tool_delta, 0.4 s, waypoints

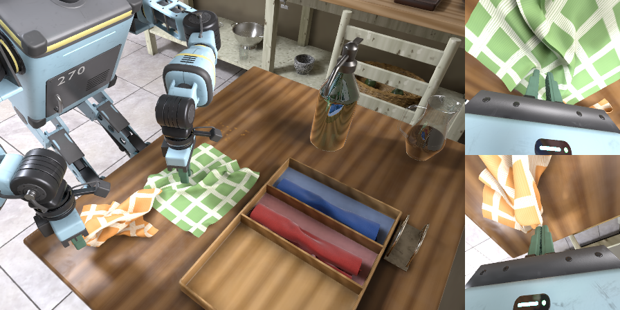R -327 640 383, -1 100 0, 62 0 -79, 1. L -125 673 596, 0 100 -1, -12 -1 -99, 14. Base. Camera 1446, 0 71 71, 100 0 0

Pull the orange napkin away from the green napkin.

R501501506500500500499 L503496517501500500501
